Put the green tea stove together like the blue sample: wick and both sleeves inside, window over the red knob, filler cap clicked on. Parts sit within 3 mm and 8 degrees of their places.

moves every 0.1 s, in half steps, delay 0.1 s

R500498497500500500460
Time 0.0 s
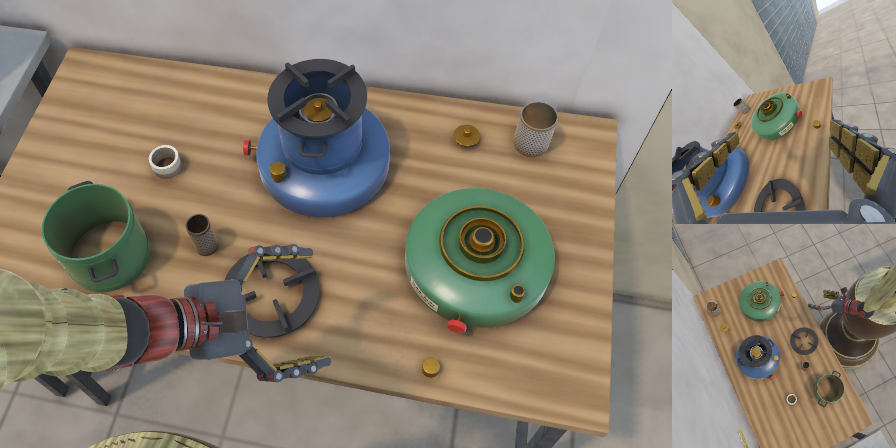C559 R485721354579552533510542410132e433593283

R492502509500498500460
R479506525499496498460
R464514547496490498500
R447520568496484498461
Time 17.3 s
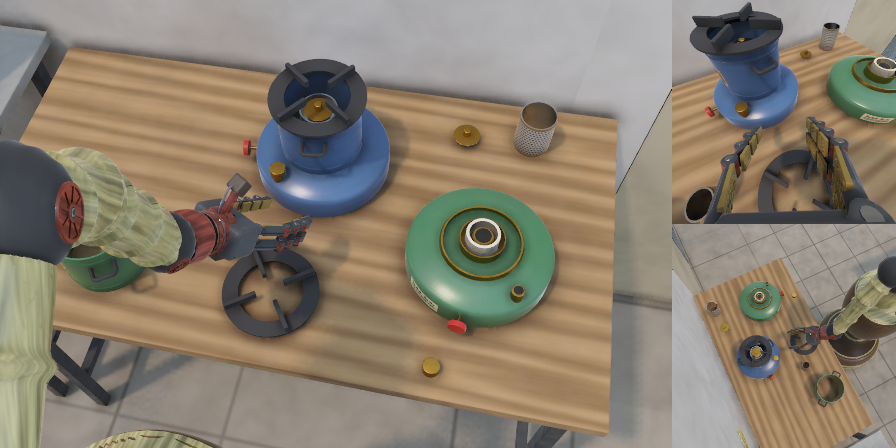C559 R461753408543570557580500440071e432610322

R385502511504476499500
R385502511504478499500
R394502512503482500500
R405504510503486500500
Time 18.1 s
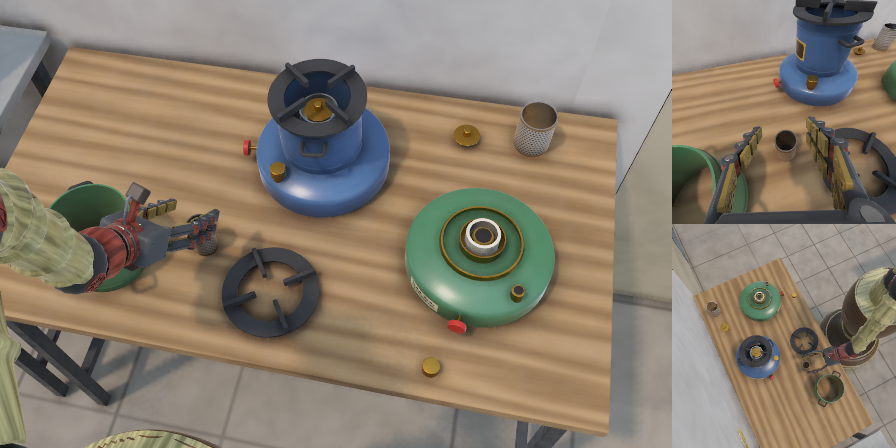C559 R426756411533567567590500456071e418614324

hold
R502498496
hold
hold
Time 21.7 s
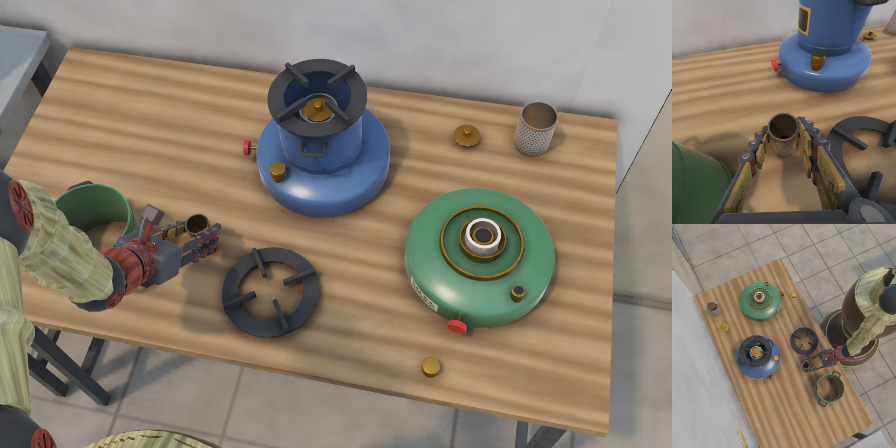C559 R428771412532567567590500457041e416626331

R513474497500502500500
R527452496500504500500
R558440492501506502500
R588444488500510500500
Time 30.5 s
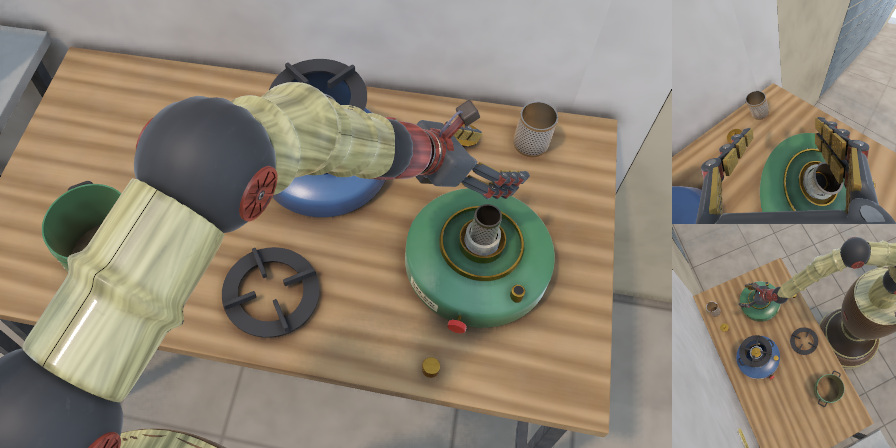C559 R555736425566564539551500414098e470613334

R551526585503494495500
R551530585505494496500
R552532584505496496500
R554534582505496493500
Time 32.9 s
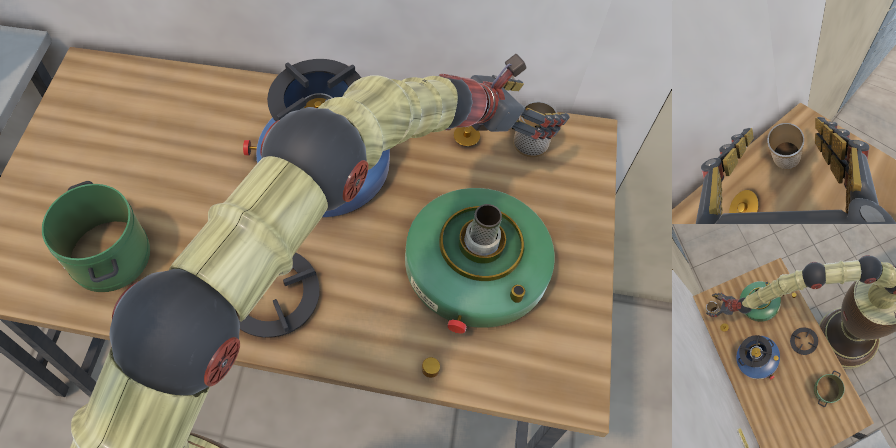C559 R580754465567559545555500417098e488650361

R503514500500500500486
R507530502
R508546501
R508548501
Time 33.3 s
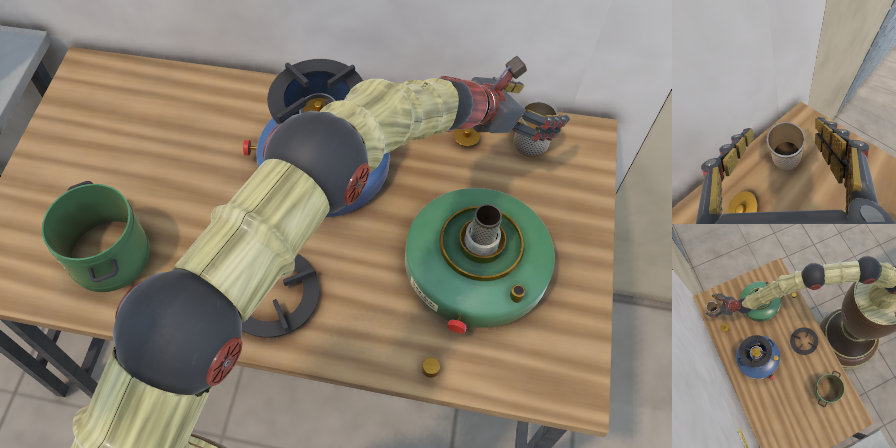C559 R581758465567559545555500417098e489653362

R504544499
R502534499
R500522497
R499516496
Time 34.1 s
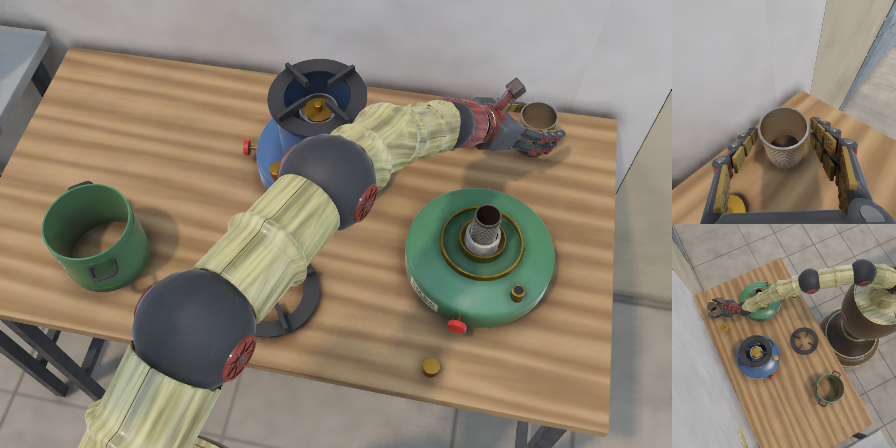C559 R583770466567559545555500417084e491664364

hold
hold
hold
R497496497
hold
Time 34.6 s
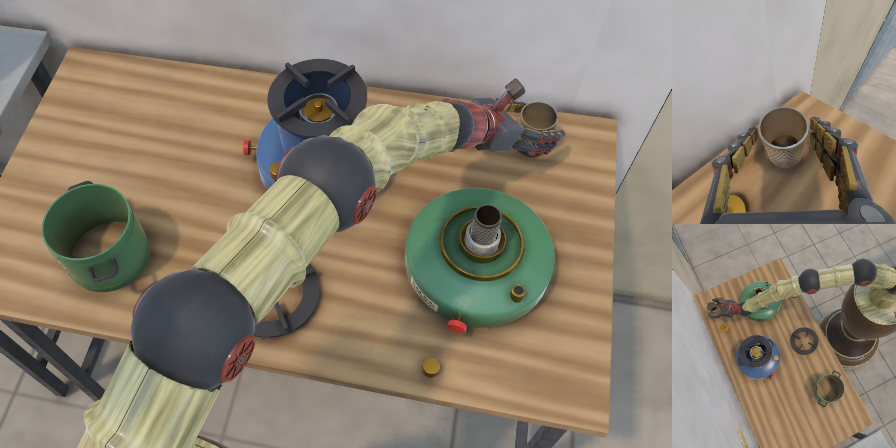C559 R583770466567559545555501417084e491665363

hold
R497496497
hold
hold
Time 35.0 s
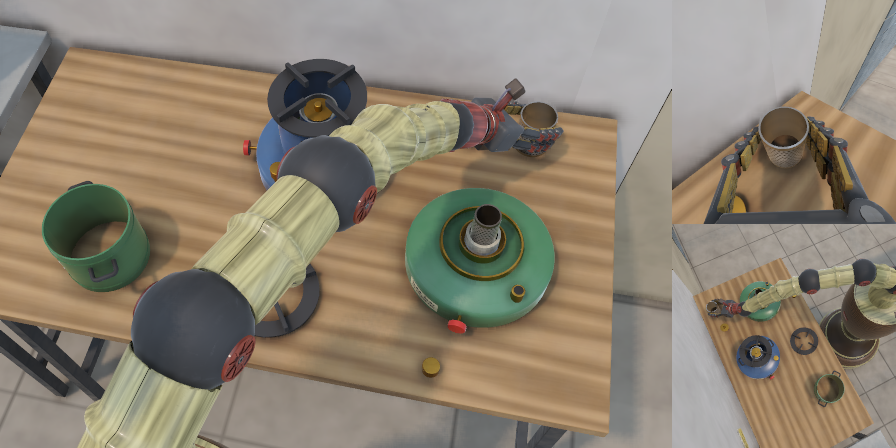C559 R583770466567559545555501417067e491665363

hold
hold
R497496497500500500490
hold
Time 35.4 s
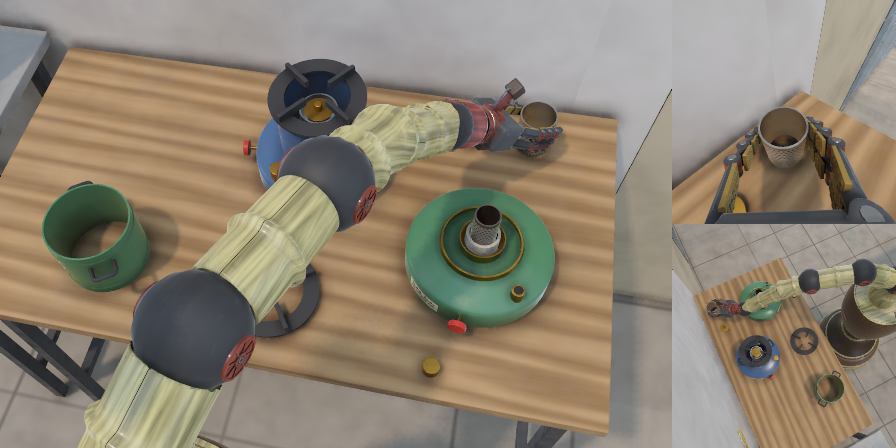C559 R583770466567559545555501417066e491665364

hold
hold
hold
hold
R494474489
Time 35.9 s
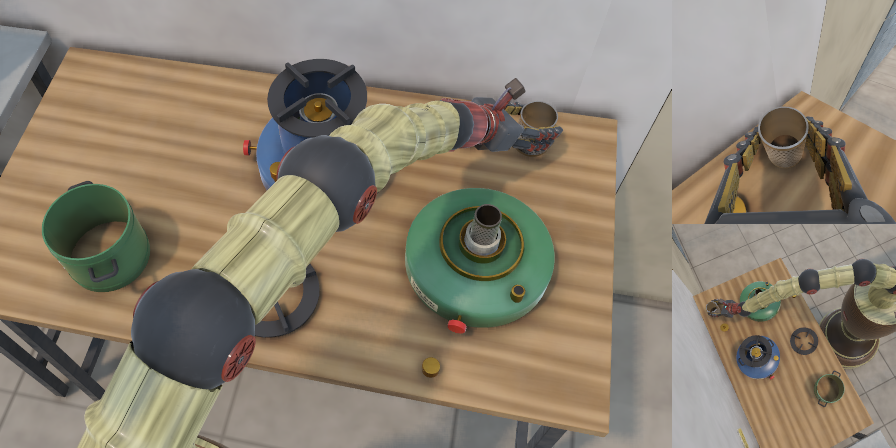C559 R583770466567559545555501417066e491665364

R489450480
R480422462500504500500
R469414440500508500500
R460414425499510498500
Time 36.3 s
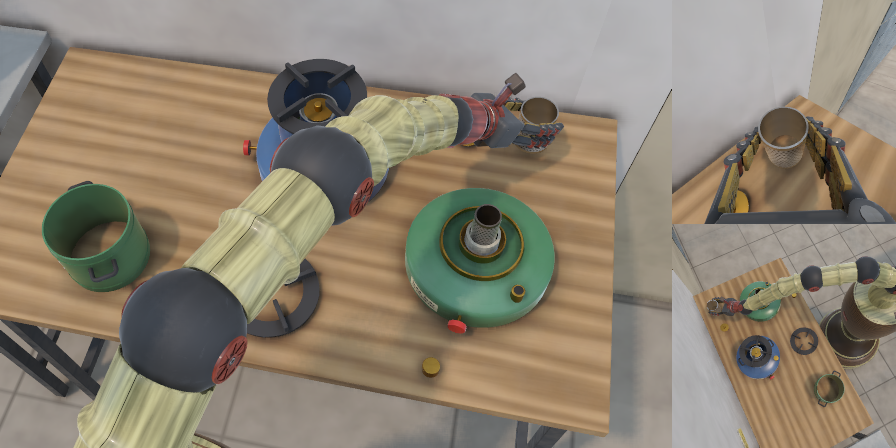C559 R581762463567559545555501416066e489656361

R457420419497510500500
R456428417498512501500
R456430414498512501500
R455434413498514501500
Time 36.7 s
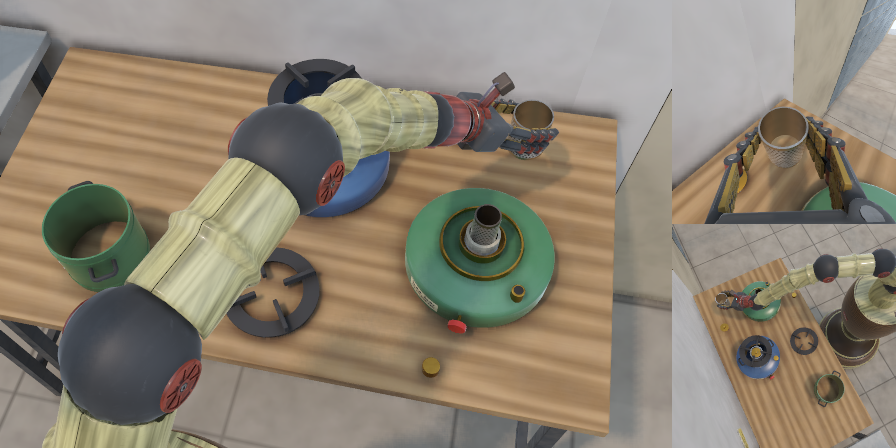C559 R572746447570558540549501413066e482635351

R454434411499514498500
R453440410500514500500
R453442407498512501500
R453444407498512501500
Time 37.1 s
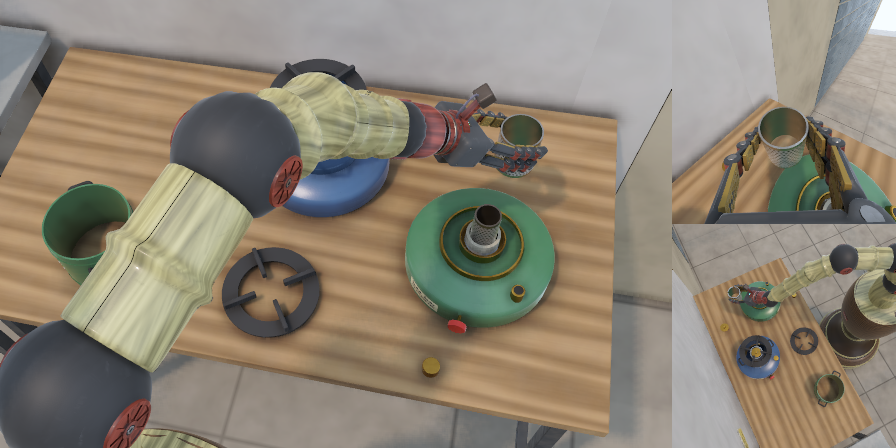C559 R563734429574558534541501409066e473619340

R453450407497512500500
R455464410499510498500
R459478420500508500500
R471498441
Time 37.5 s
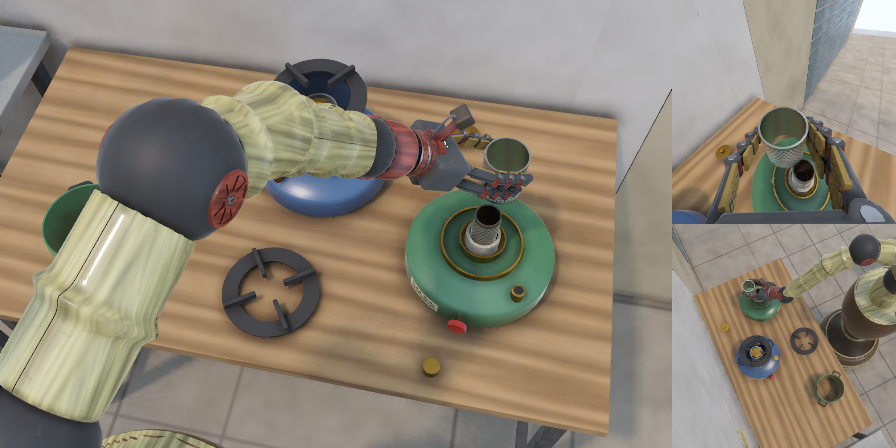C559 R553724410576558529535501406066e465607328

R482510465498504501500
R493514485
hold
R500496497
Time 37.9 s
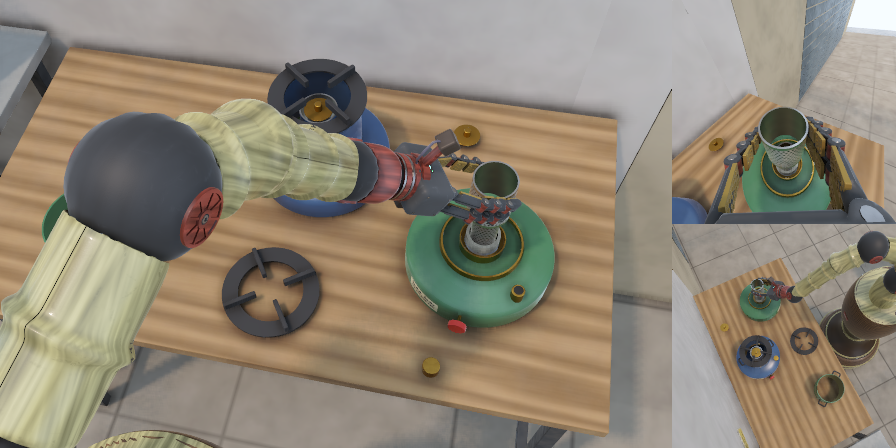C559 R549726402576559526532500405066e462605325

hold
hold
hold
hold
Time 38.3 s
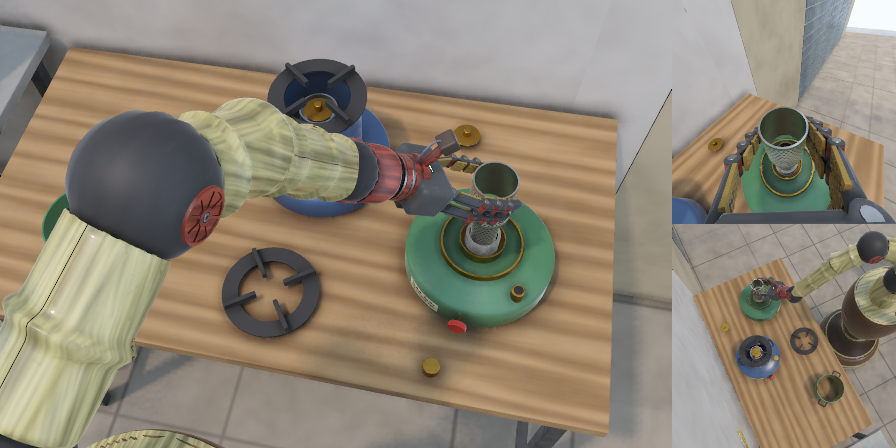C559 R549726402576559526532500405066e462605324

R502498499
hold
hold
hold
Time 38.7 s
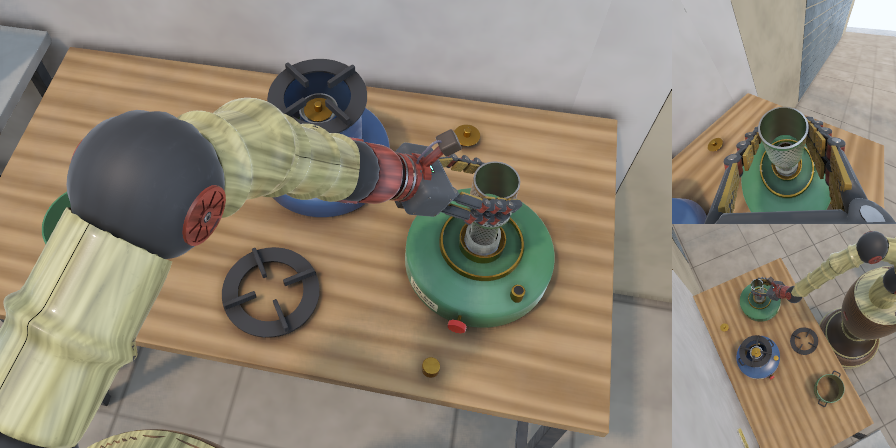C559 R550726402576559526532500405066e462605325

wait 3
R499514498
R499530498
R499546498
R500546497502500499500
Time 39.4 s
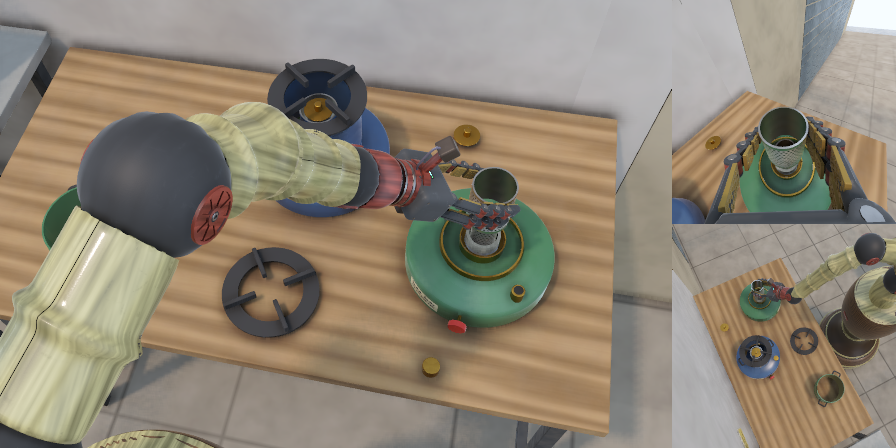C559 R550730402576559526532500405066e463607326

R499546496
R497538497
R499528498
R499520498
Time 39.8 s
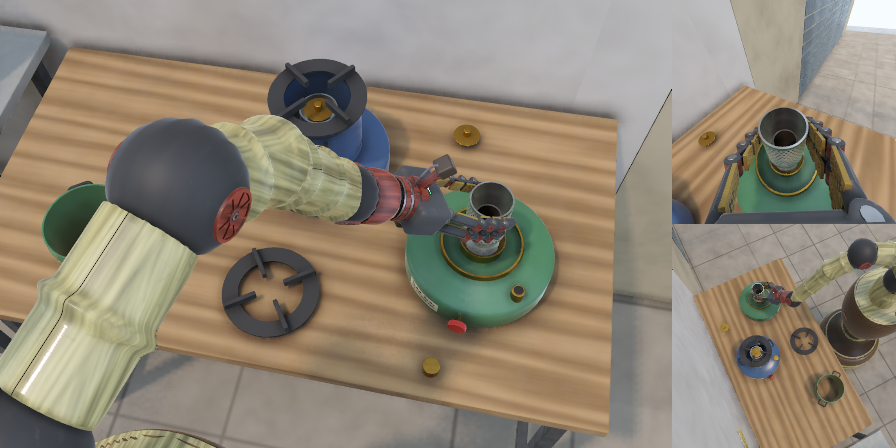C559 R549740402577559526532500405066e465613330

hold
hold
hold
hold
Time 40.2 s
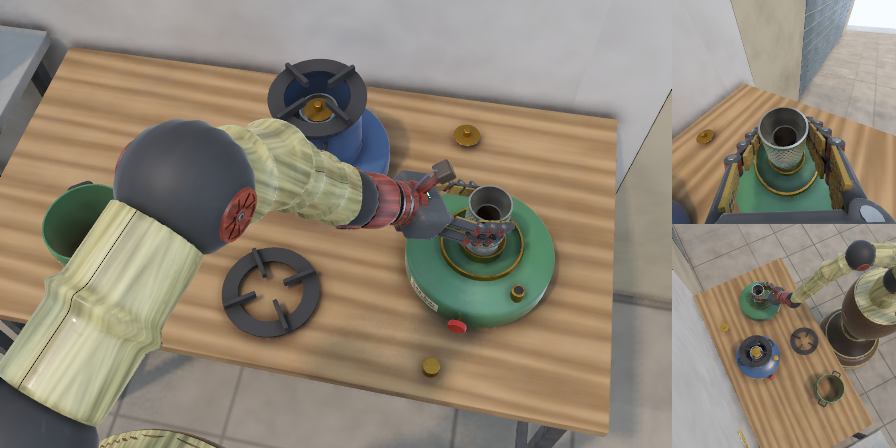C559 R549742402577559526532501405066e466615331

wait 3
R500500497
R500502497
R500506497
R500506497
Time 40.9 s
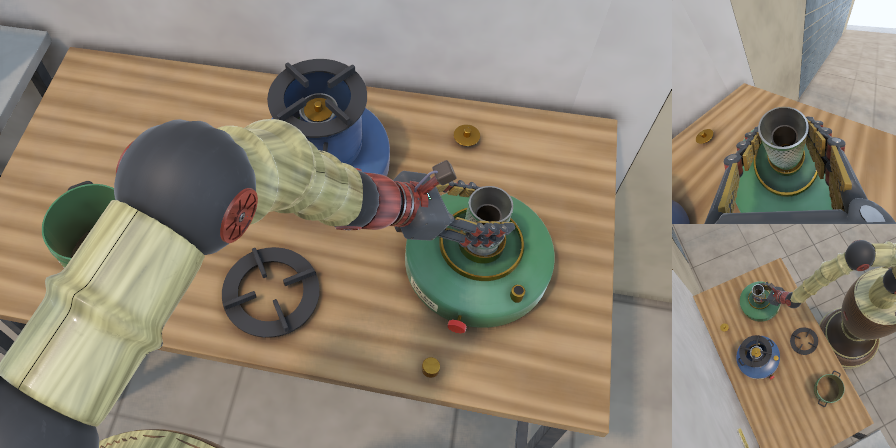C559 R550743402577559526532501405066e466616331

R499508496
R497508497
R497508497
R499508498
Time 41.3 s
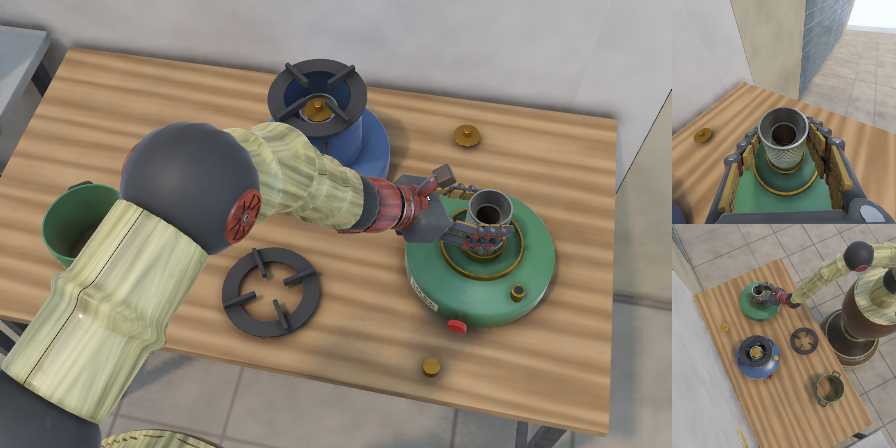C559 R550745402577559526532501405066e467617332

R500508497
R500506497
R499506498
R499506498
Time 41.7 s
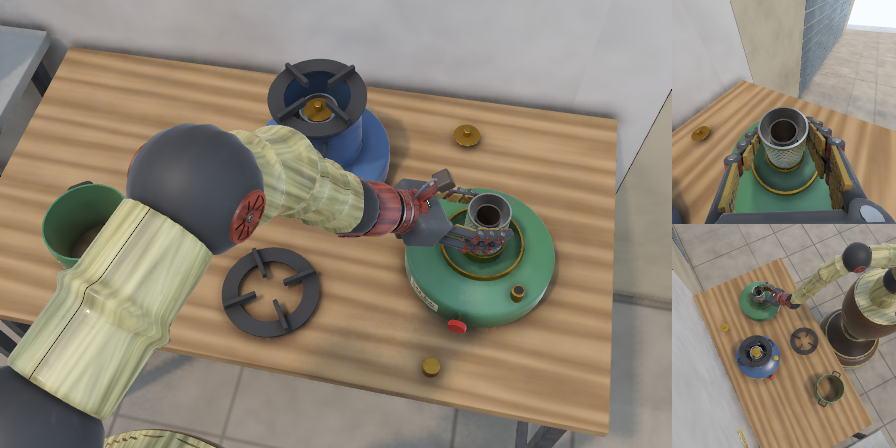C559 R550747401577559526532500405066e467619333

R499506498
R499506498
R499506498
hold
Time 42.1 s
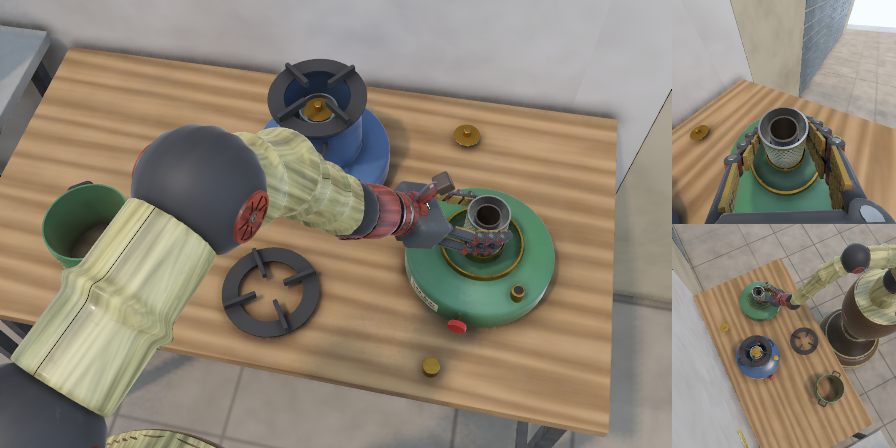C559 R550749402577559526532501405066e468620333

R499496498
hold
hold
hold
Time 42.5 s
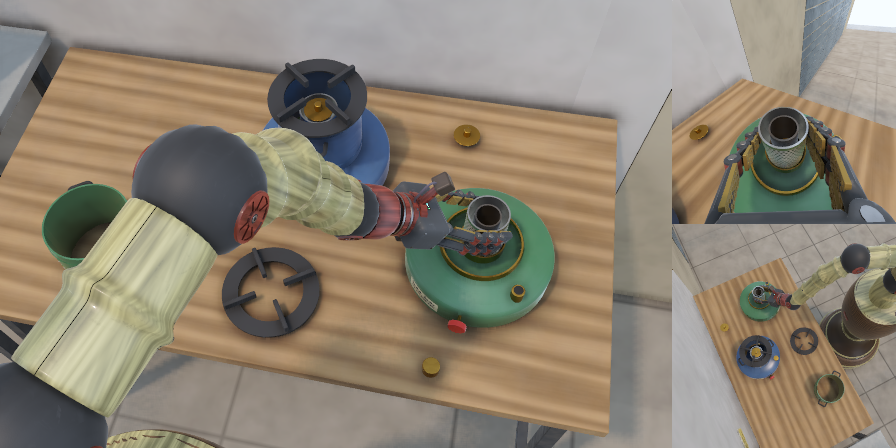C559 R550749402577559526532500405066e468621334

hold
hold
R500496497500500500518
hold
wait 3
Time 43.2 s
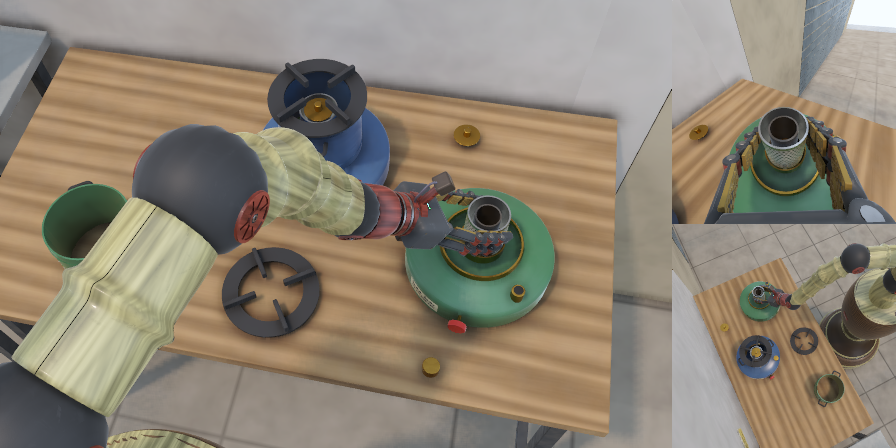C559 R550749402577559526532500405071e468621334

R497498497
hold
R499498498
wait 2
R488474494500498500500
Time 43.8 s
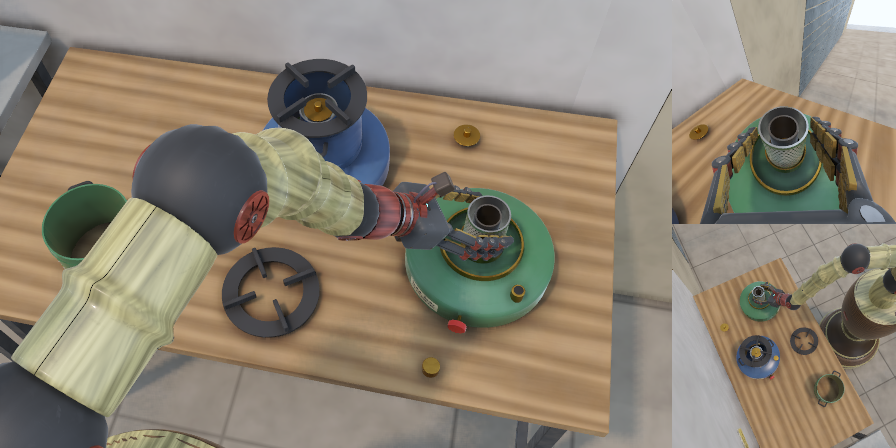C559 R550749402577559526532500405084e468621334

R475450495500494503472
R464422506498486504500
R460414524498478507500
R471424560496472508500
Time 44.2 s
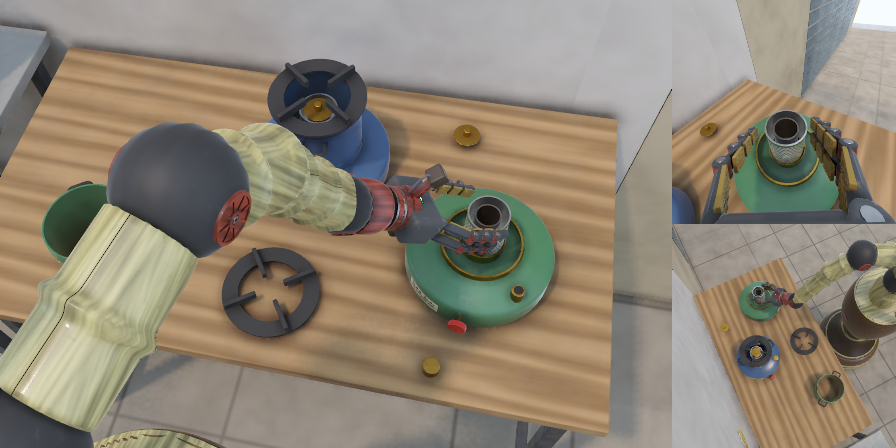C559 R545741402574560529537500407084e464613329

R484448588493468511500
R499476604492464512500
R509496606494462512500
R514512600493462511500
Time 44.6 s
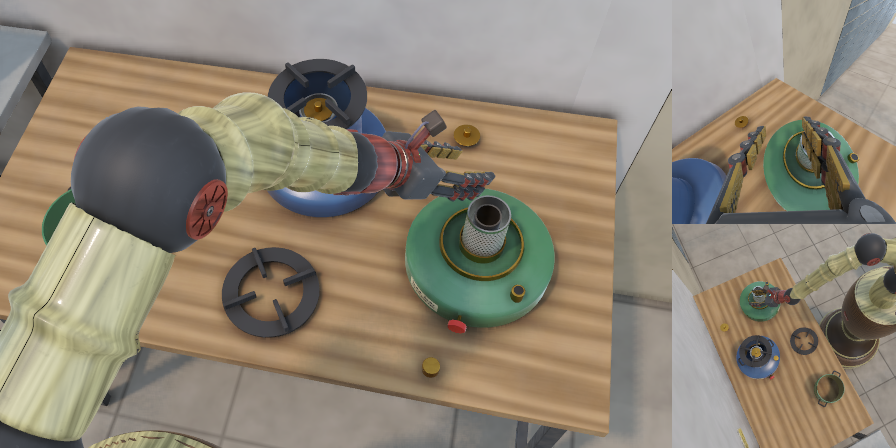C559 R541730418562566542556499417056e464606328

R515518591493462511500
R515522583492462509500
R516524577493464508500
R515528573493468508500
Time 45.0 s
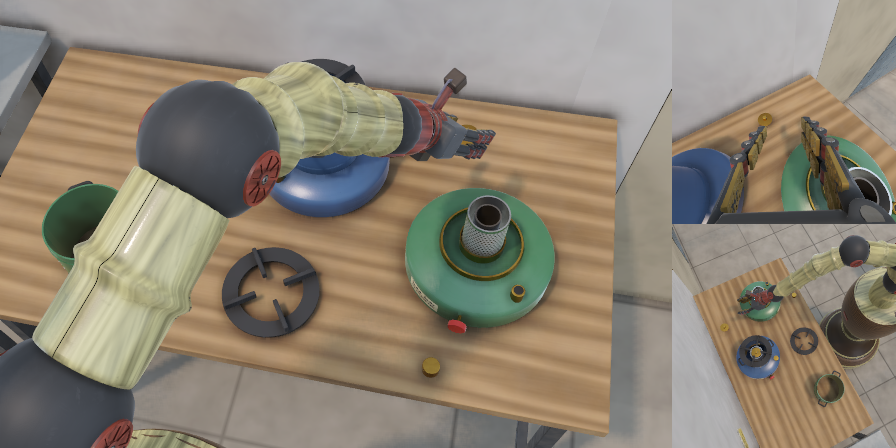C559 R544735437545573551576500435056e473611337

R514534568494470505500
R517538566494470505500e551558554
R518550570492468506500
R521562573491466505500
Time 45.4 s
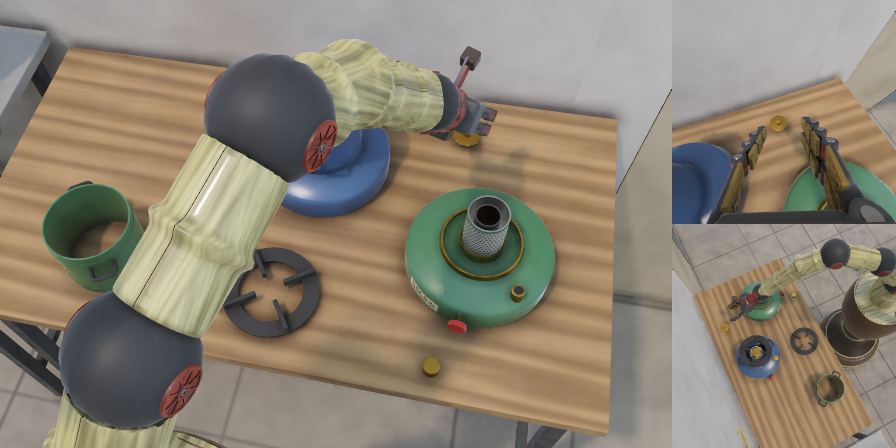C559 R548744454528579555589500455056e486621351

R519578565493470503500
R516578551494476502500
R508562529497484500500
R503542513499490498500
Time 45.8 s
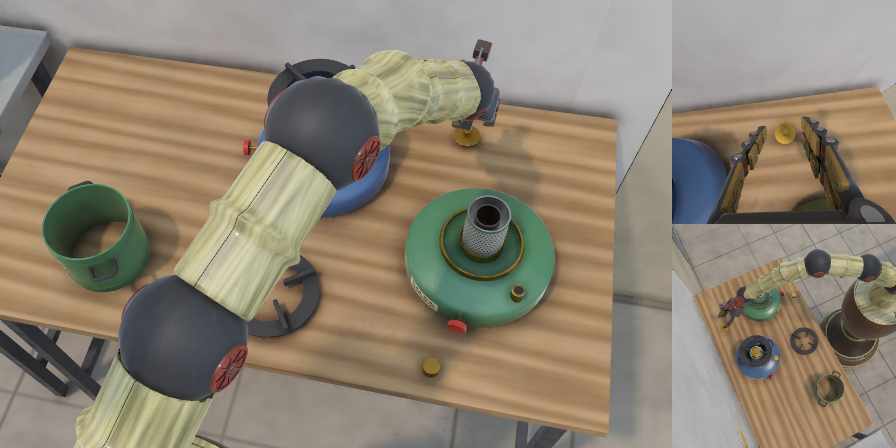C559 R551758466515583554596501472056e492637358

R500520500
hold
hold
hold
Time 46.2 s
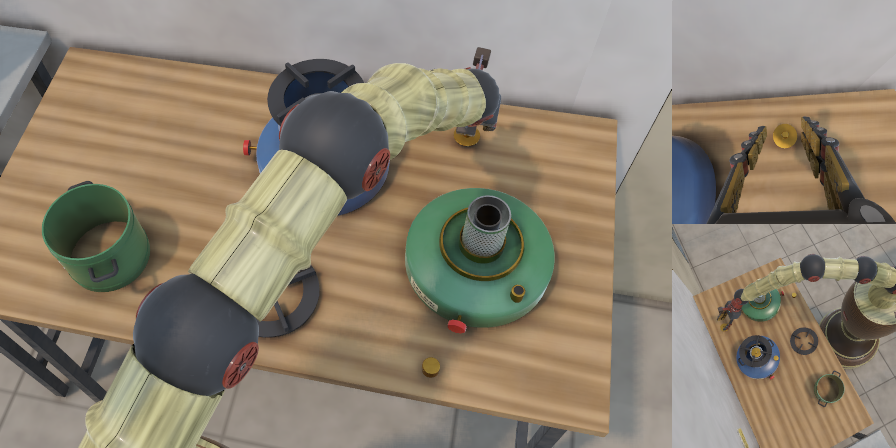C559 R552764468513583554597500476056e494643360

hold
hold
hold
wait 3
R500514503500498500474
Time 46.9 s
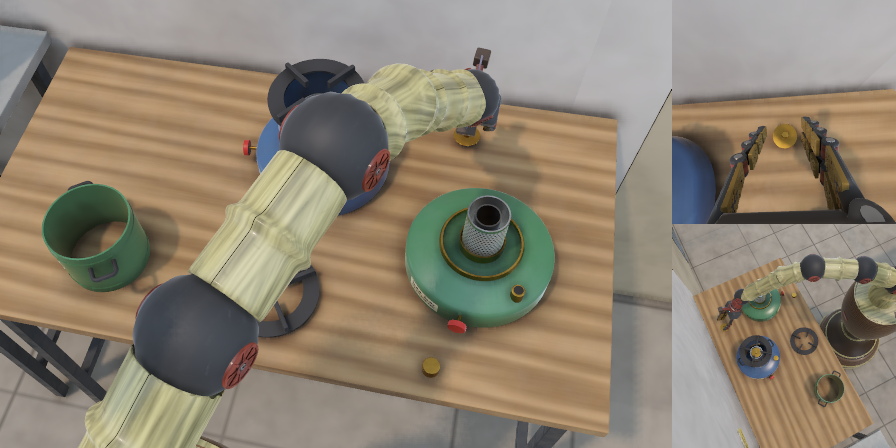C559 R552764468513583554597500476056e494643360

R501532507
R499544506
R499536506
R498526501
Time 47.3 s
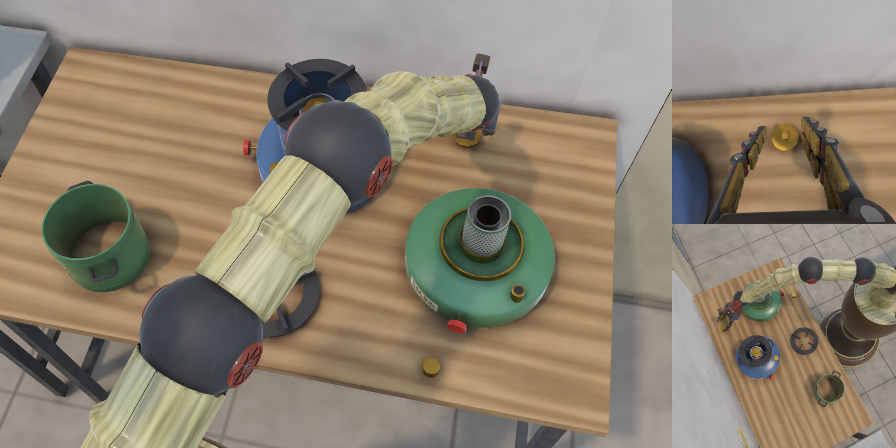C559 R552772469513583554597500477056e495651362

R497516497
R497506497
hold
R497496497
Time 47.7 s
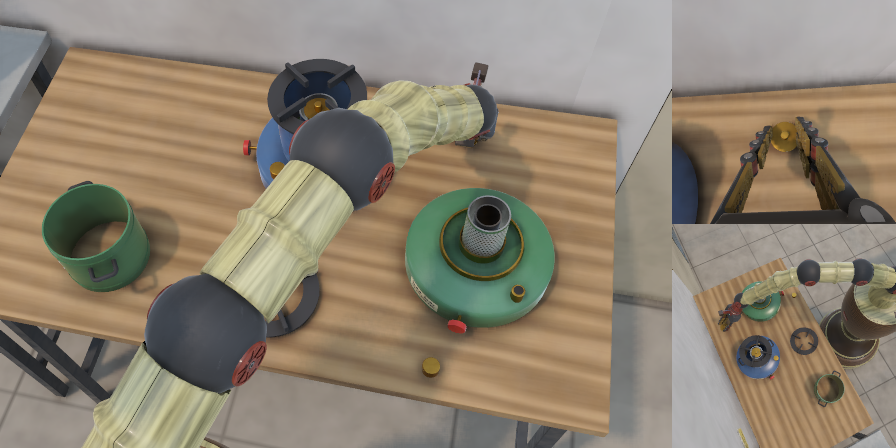C559 R552775469513583554597500477033e495653363

R497498497500500500477
hold
hold
hold
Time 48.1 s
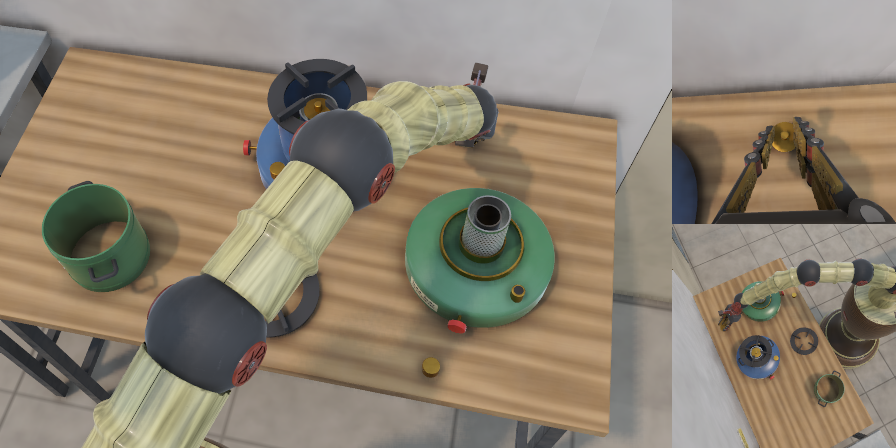C559 R552776469513583554597500477030e495653363

hold
hold
hold
hold
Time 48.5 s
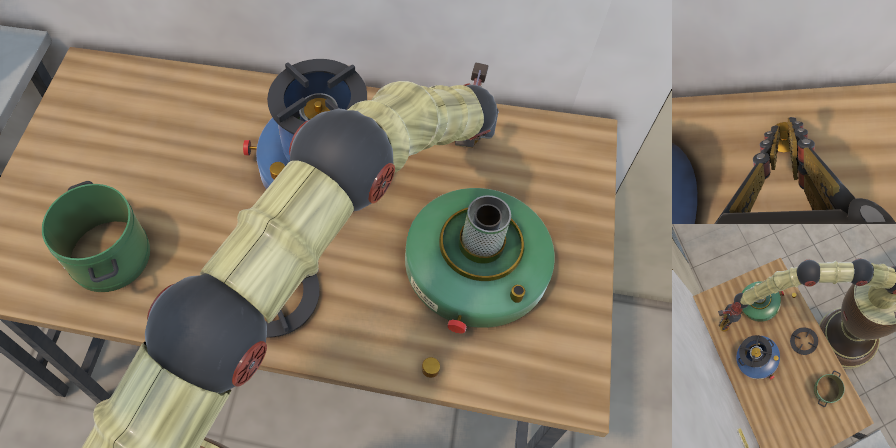C559 R552775469513583554597500477013e495653363

hold
hold
hold
hold
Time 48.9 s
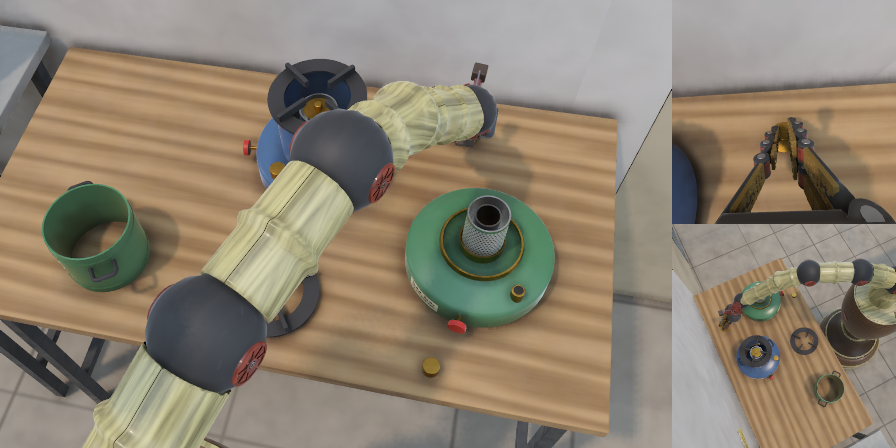C559 R552775470513583554597500477013e495653363

hold
hold
R496494495
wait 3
R497478490
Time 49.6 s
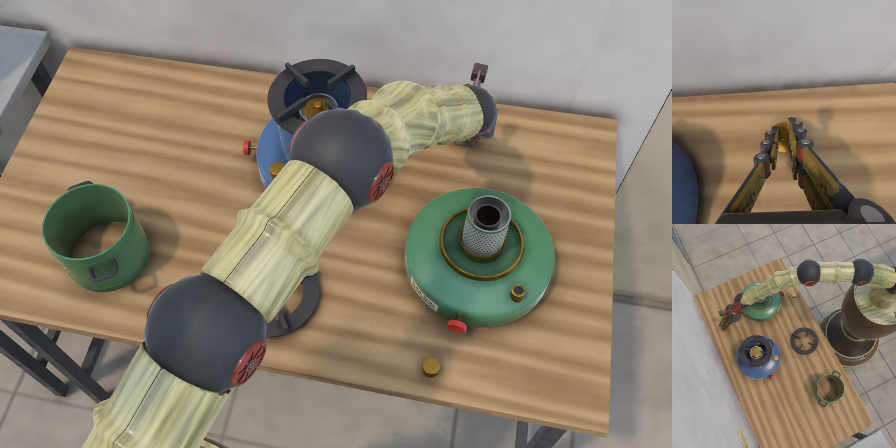C559 R552775469513583554597500477013e495653363

R492460478500502500500
R489436455
R483428434500504500500
R481422420501506502500
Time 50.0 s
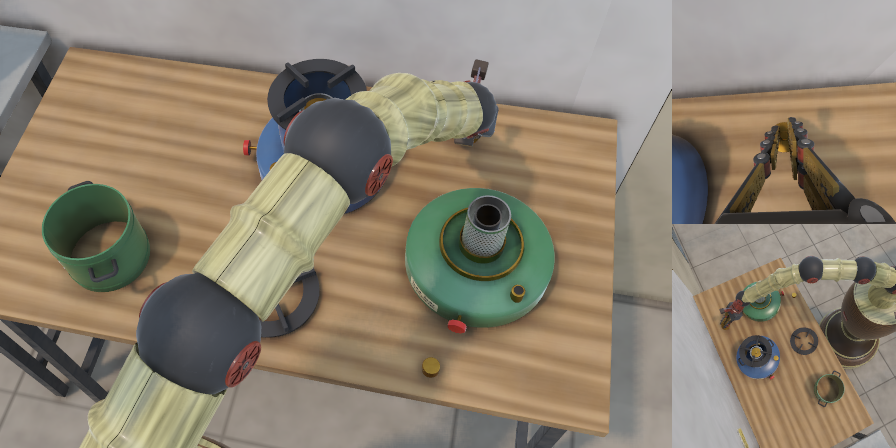C559 R551769465514583554597500476013e494644360

R479422417498506501500
R478424415498506501500
R478426415498506501500
R477430411498508501500
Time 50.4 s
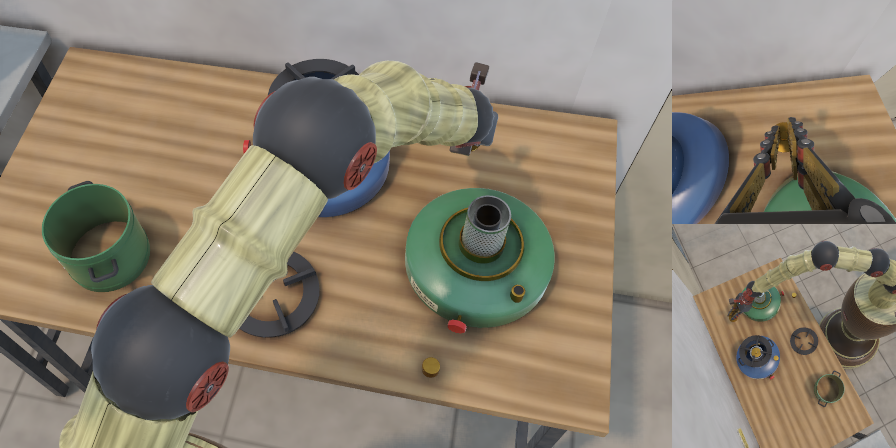C559 R548753449516582554596500471013e489624349

R478428410498508501500
R477430408498508501500
R479432407498508501500
R477438405498508501500
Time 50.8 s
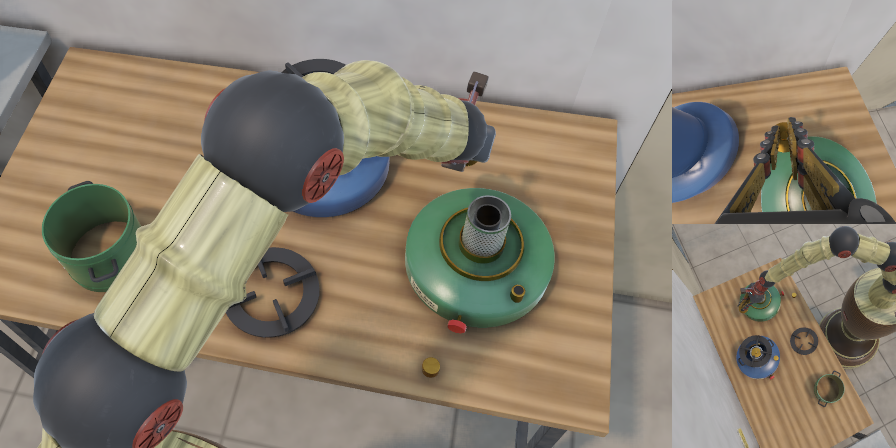C559 R544738431519582553594500466013e483607335

R477440405498508501500
R476448401498508501500
R475458402498506501500
R477484411498504501500
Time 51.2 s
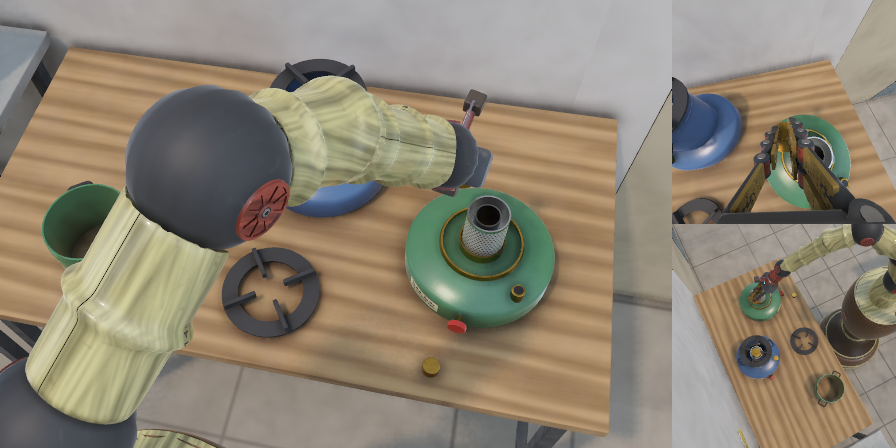C559 R540726412523582552592500460013e474594320

R483506429498504501500
R489528455
R495530481
R498522494
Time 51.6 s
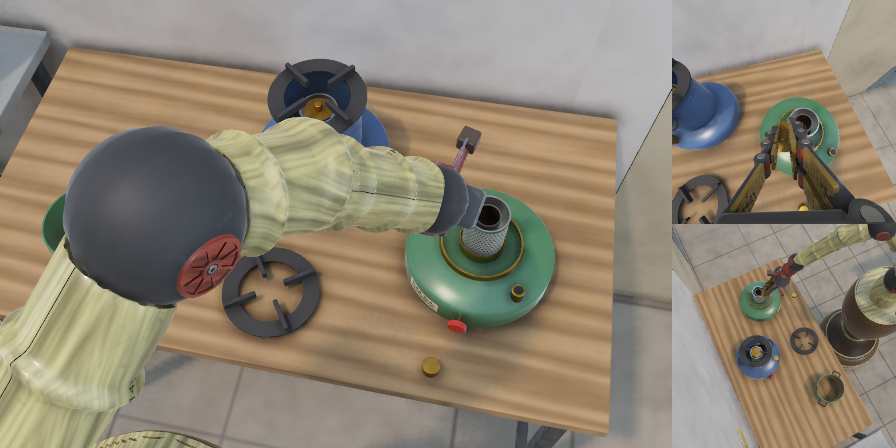C559 R537726397523583551591501458013e470592311

hold
hold
hold
hold
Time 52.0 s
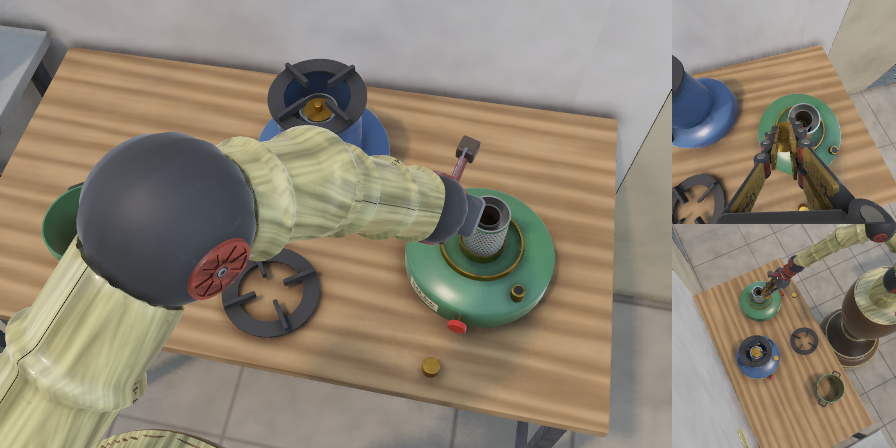C559 R537729396523583551591501458013e470594311

hold
hold
hold
hold
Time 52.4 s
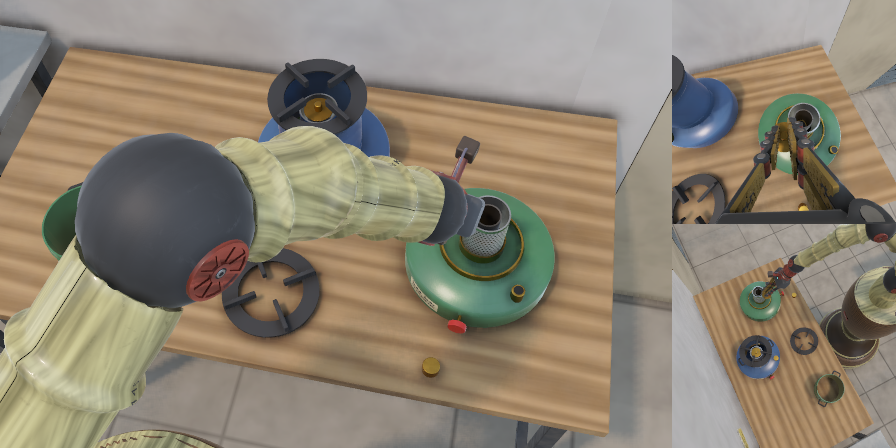C559 R537729396523583551591500458013e470594311

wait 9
R513496503
R529496510
R543498514
R548502515
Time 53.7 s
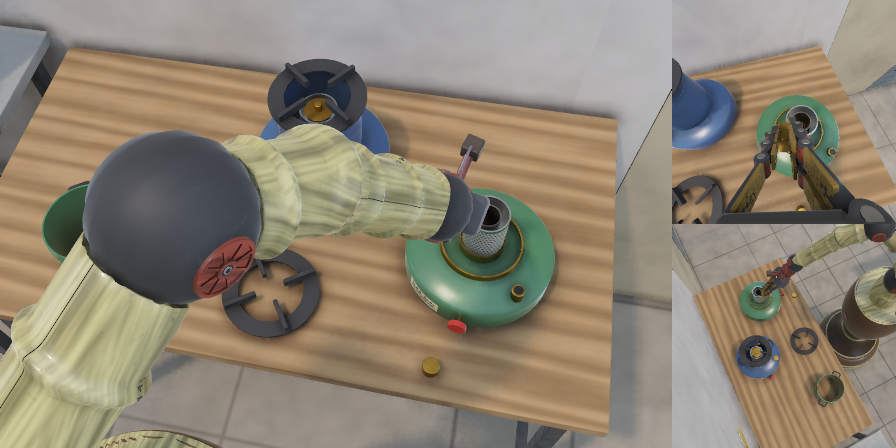C559 R539729397523583551591501458013e472594312

R544504513
R534506511
R521510506
R510508502
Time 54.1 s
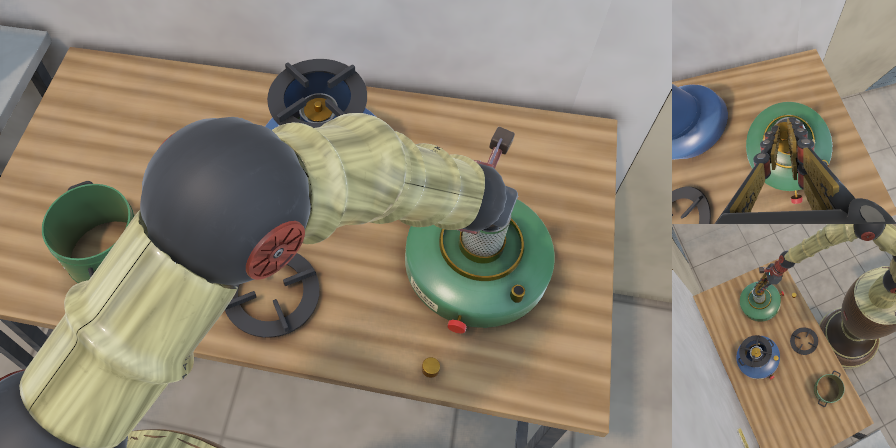C559 R549731401523583551591501458013e479597316

R502506499
hold
hold
hold
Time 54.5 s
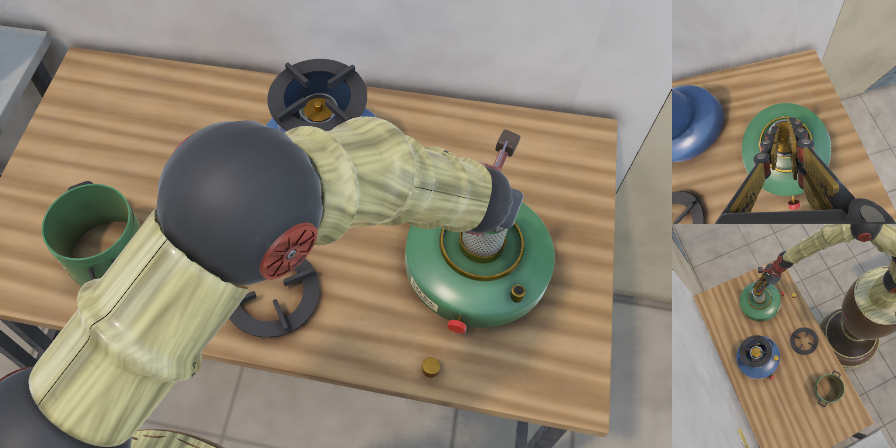C559 R550733401523583551591500458013e480599317

hold
hold
R497496500
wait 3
R497498500
R497500500499500498500
R496502498
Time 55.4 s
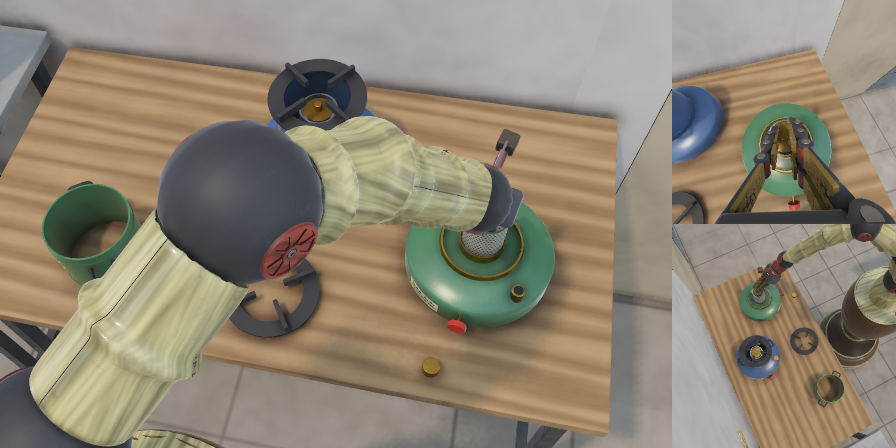C559 R550733401523583551591500458013e480599317

R496504498
R497504497
R497504497
R497504497
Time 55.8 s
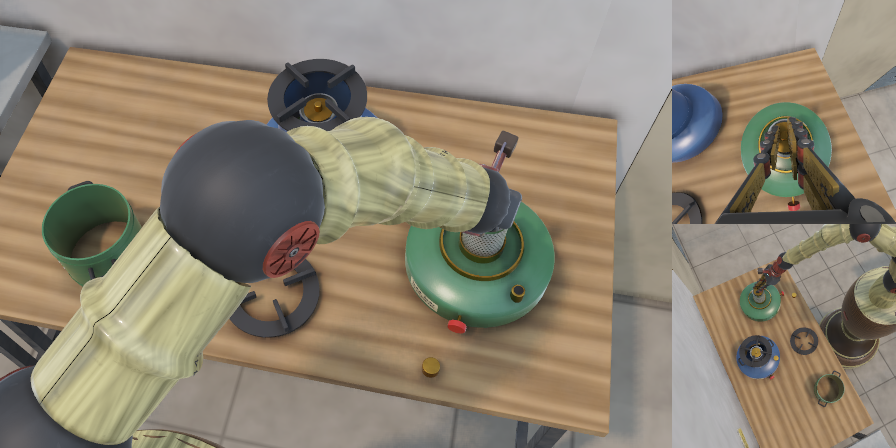C559 R550734401524583550591500458013e481600318

R496506498
R497506500
R497506500
R499504498
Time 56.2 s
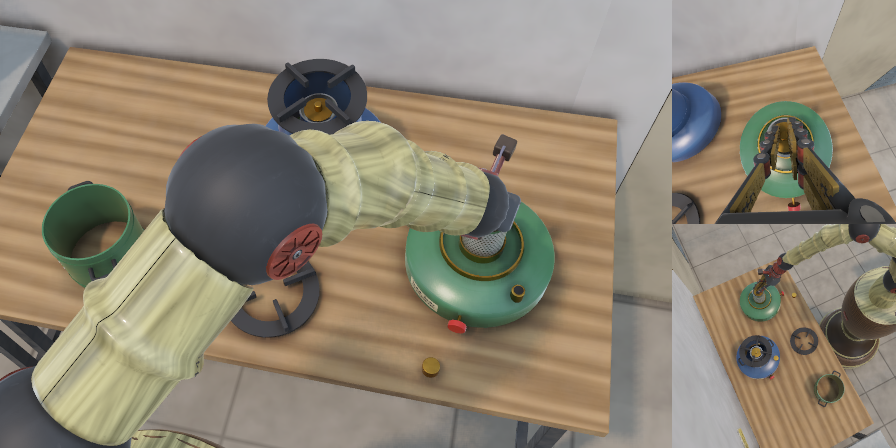C559 R550737401524583550591500458013e481602318

R497504497
R497502497
R496500498
hold
